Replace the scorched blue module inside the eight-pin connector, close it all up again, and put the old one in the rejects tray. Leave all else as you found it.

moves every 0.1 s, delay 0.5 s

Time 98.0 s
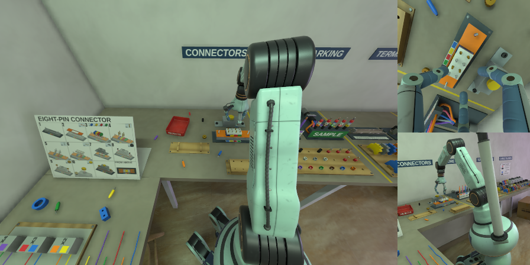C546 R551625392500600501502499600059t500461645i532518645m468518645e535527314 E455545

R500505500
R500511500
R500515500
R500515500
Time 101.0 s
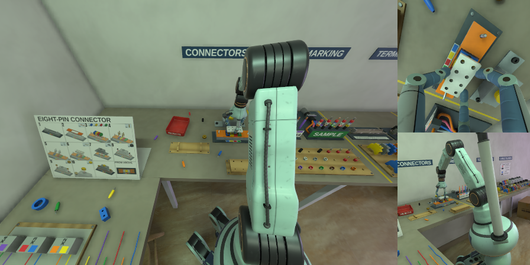C546 R551633391500600500502500600051t500463647i527517646m473517646e535529317 E455545

R499525481
R500529492i497493499m504493498
R500530498
R500529500
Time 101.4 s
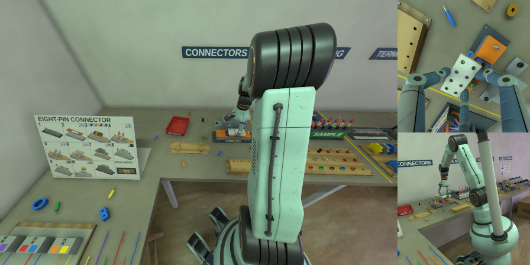C546 R551629376500600501502499600048t500464647i525517645m475517645e533521304 E455545

R500523500i494494498m506494498
R500515500
R500510500
R500509500
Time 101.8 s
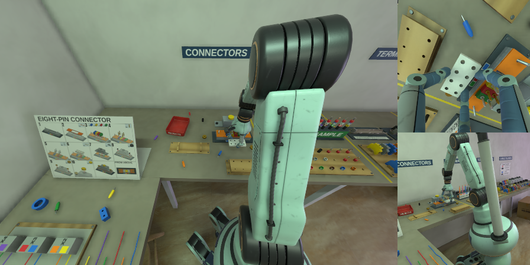C546 R550638367500600500502500600048t500464647i525517645m475517645e533520302 E455545

R500506500
R500502500
R500501500t500509498i497495499m503495499
Rt500502499i503499500m497499500
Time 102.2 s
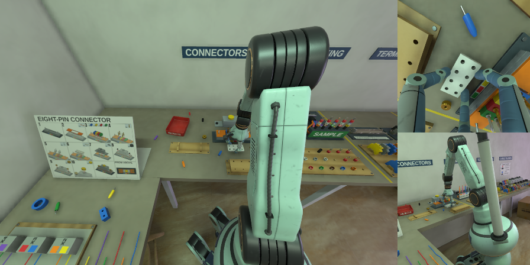C546 R550648366500600500502500600048t500464647i525517645m475517645e533523309 E455545

Rt500495500i511503501m489503501
Rt500492500i513504501m487505501
Rt500492500i514505501m486504501
Ri511505501m489504501
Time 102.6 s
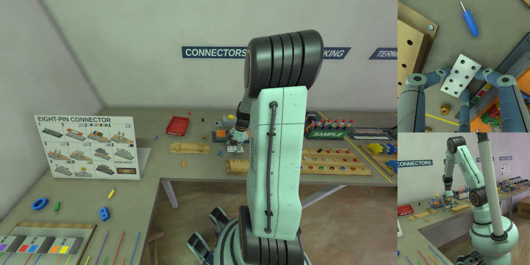C546 R550651367500600500502500600048t500464647i524517645m476517645e534524310 E455545

Rt500499500i509504501m491504501
Ri507503501m493503501
hold
hold
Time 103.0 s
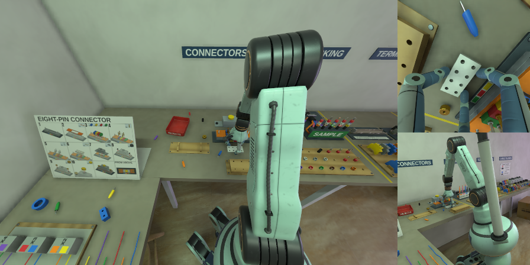C546 R550651367500600500502500600059t500460647i531519646m469519646e534524310 E455545

R500492501
R500481501
R500470500i498499500m502499500
R500462501i496498500m504498500
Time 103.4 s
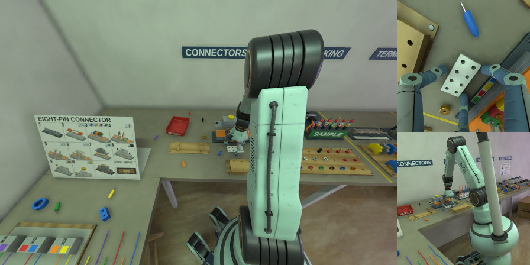C546 R550651367500600500502500600074t500456647i539523646m461522646e534524310 E455545

R500460507i495498500m505498500
R501464515t500492500i504503500m496503500
R501478531t500491500i506504500m494504500
R502491545
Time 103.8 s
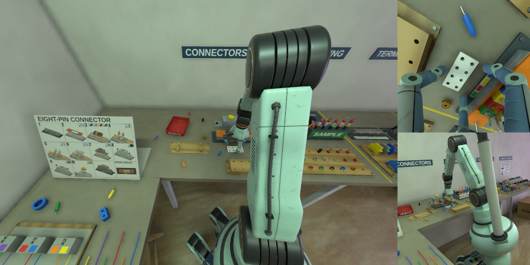C546 R550645367500600500502500600079t500456647i543524647m457524647e533523308 E455545

R502501548
R502506542500500499500
R501512526
R500516512
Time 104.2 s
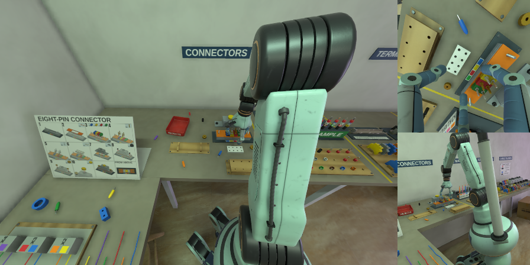C546 R551629374500600500502500600083t500450647i543525647m457524647e533520303 E455545

R500511503
hold
hold
hold
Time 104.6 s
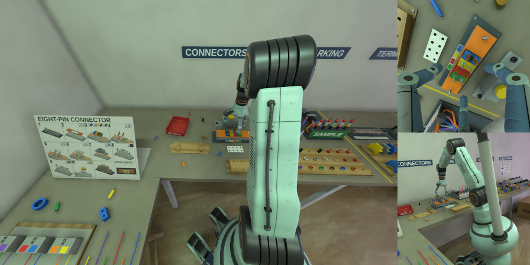C546 R551630390501600499502501600089t500447647i546526647m455526647e535526314 E455545

R500508500
R500516500
R500521500
R500521500
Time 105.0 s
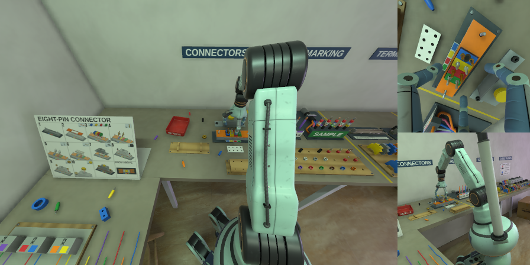C546 R551634392501600500502500600089t500447647i546526647m454526647e535529317 E455545

R500517500
R500512500
R500506500
hold
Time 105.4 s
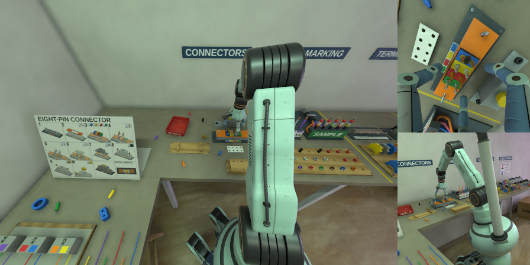C546 R551638392501600500502500600089t500447647i546526647m454526647e535530319 E455545

hold
R500500500500501500500t500511500i491495500m509495500
Rt500504500i496498500m504498500
Rt500503500
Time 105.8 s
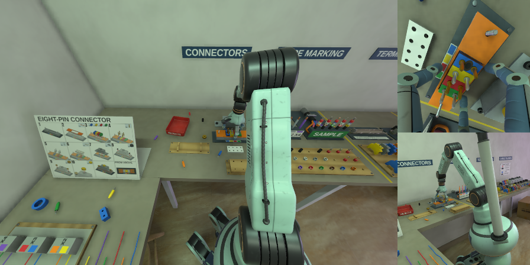C546 R551645392501600500502500600089t500447647i546526647m454526647e536533322 E455545

Rt500500499i496497500m504497500
hold
hold
Rt500503500i498498499m503498499
Rt500507500i494496498m507496498
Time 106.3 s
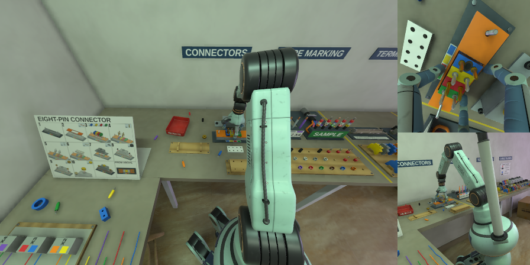C546 R551645392501600500503500600079t500452647i541524647m459524647e536533322 E455545

Rt500506500
Rt500507500i493495499m506495499
Rt500507499
hold
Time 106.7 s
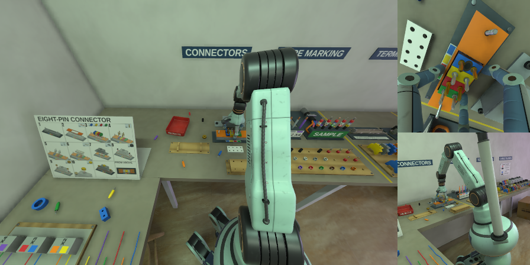C546 R551645392501600500503500600076t500452646i539522647m461523647e536533322 E455545

Rt500507499i496495499m504495499
R500496500
R500489500
R500482500
R500479500i497494499m503494499
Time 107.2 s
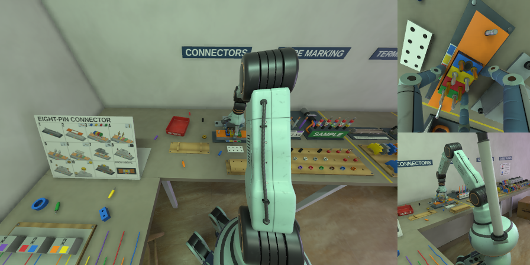C546 R551645392501600500503500600070t500454646i535522646m464522646e536533322 E455545

R498478499
R493476497
R479480493
R462489487
R450497483500499500500
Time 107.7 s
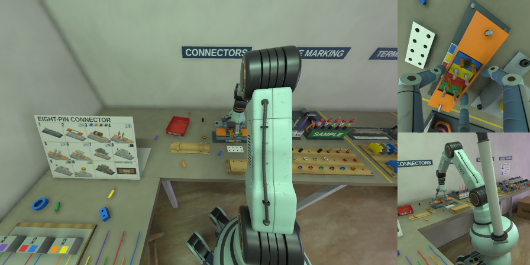C546 R551641392501600500503500600070t500454646i535522646m465522646e536531320 E455545

R445500481
R446500481i498494500m502495500
R446500480
R446500481
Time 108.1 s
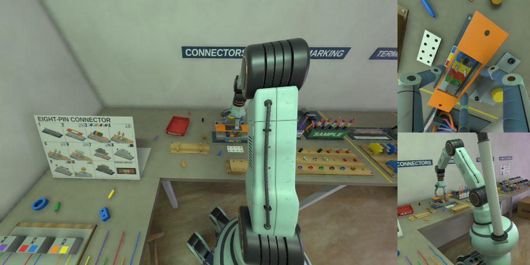C546 R545631389501600500503500600070t500454646i535521646m464522646e531526313 E455545

R446500481
R446500481
R447502481
R456508485500499501500
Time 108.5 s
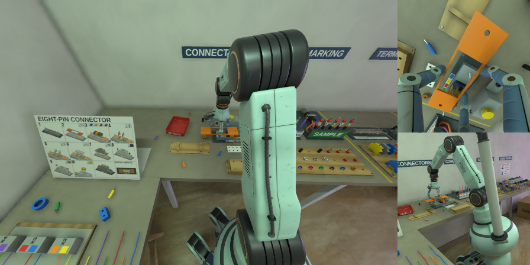C546 R522630381501600500502500600070t500454646i535521646m464522646e524523306 E455545

R470519490
R485527495
R494530498
R499527499
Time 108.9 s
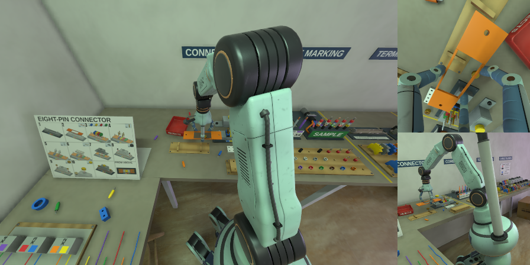C546 R501630374501600500502500600070t500454646i536521647m464522646e519522302 E455545

R500518500
R500511500
R500509500
R501507500
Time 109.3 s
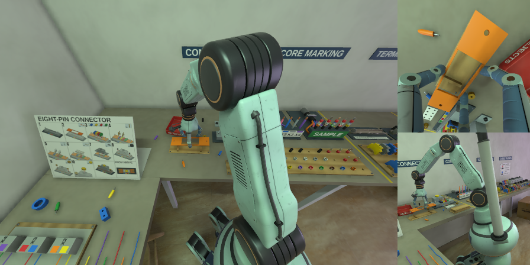C546 R487638369501600500501500600070t500454646i536521647m464522646e514524304 E455545

hold
R500501500t500504500i499497500m501497500
R500500500t500500501i500500501m501500500
Rt500498500i502501500m498501500
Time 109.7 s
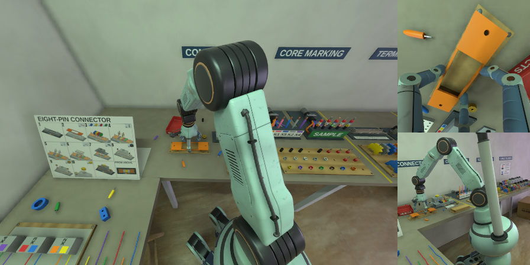C546 R486646369500600500501500600070t500454646i536521647m464522646e512527308 E455545

Rt500496500i504502500m496502500
Rt500492499i510505499m490505500
hold
Rt500498500m494503500
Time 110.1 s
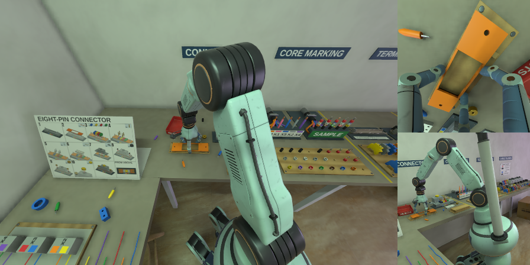C546 R487648369500600500501500600071t500453647i536521647m464522647e511528309 E455545

hold
Ri501500500m499500500
Rt500501500
hold
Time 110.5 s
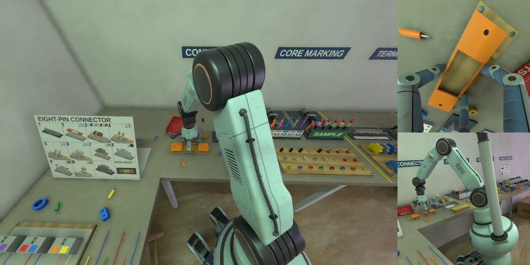C546 R487648369500600500501500600080t500449647i540523647m460524647e512528309 E455545

hold
R500489500
R499478499
R496470492500499500500
R492468482499497500500t500506500i495497500m505497500
R485478467499494500500t500512500i489494500m510494500
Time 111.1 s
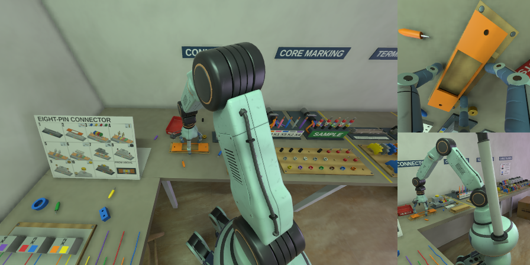C546 R487648369500600500501500600090t500447647i546526646m455527647e512528309 E455545

R478492454500491500500t500512500m510494500
R476498449500490500500t500512500i490494500m510494500
R476499448499491500500t500512500i490494500m510494500
R476500448499491500500t500505500i496498500m504497500
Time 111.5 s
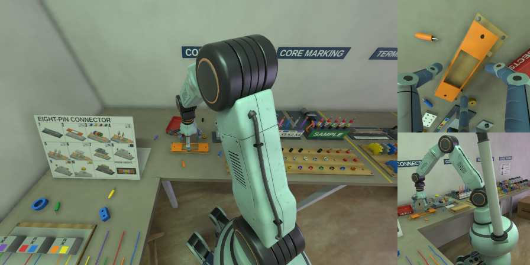C546 R485638366500600500500500600090t500447647i546526646m455527647e513525304 E455545

R475500448499490500500t500504499i494497499m506496499
R475500448499490500500t500504500i496498500m504497500
R476501448499491500500t500504500
R476500448499491501500t500501500i499499500m502499500
